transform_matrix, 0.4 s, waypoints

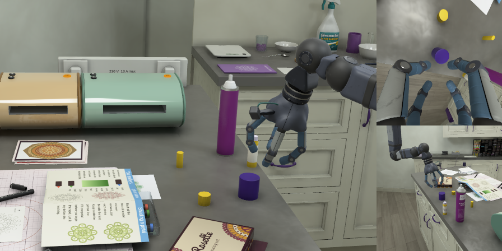R 234 179 115, 27 20 -94, 90 -40 17, 52, tips 0 -34 146, 34 0 146, 0 34 147, -34 0 146. Base. Camera -1001 613 619, 93 -19 -33, -18 -98 5
matrix: 0.346 0.899 0.270 0.234 0.894 -0.403 0.197 0.179 0.286 0.173 -0.943 0.115; gripper: 0.052; thumb: 0.000 -0.034 0.146; index: 0.034 0.000 0.146; middle: 0.000 0.034 0.147; ring: -0.034 0.000 0.146
base: 0.000 0.000 0.000

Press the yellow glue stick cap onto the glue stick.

matrix: 0.030 0.962 0.273 0.219 0.913 -0.137 0.384 0.313 0.406 0.237 -0.882 0.083; middle: 0.000 0.034 0.146
